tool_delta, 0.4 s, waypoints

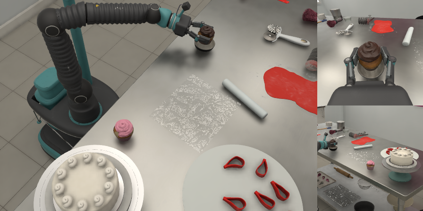R 225 826 939, 94 18 -29, -29 -1 -96, 58. Camera 1800, 3 81 58, 100 -4 0

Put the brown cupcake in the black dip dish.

R491500503500500500499
